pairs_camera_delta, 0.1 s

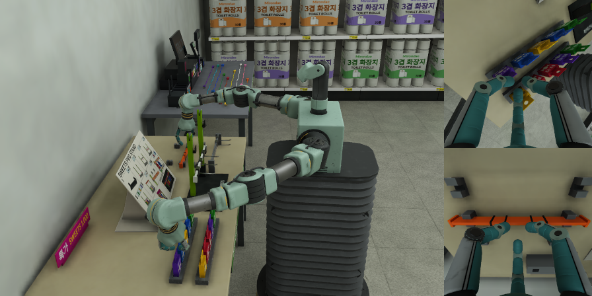R -190 -24 2299, -7 89 45, -58 33 -74, 32, tips 0 -24 147, 20 12 147, -21 12 146. L -152 323 1444, 8 57 82, 7 -82 57, 16, tips 0 16 147, 14 -8 147, -14 -8 147. Base. Camera 1052, -3 -90 -44

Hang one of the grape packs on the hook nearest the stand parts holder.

R: position x=+0 y=+0 z=+0 grip=+1 thumb thumb_x=+0 thumb_y=+0 thumb_z=+0 index index_x=+0 index_y=+0 index_z=+0 middle middle_x=+0 middle_y=+0 middle_z=+0 | L: position x=+0 y=-1 z=+2 index index_x=+0 index_y=+0 index_z=+0 middle middle_x=+0 middle_y=+0 middle_z=+0 | base forward=+0 left=+0 turn_left=+0.0
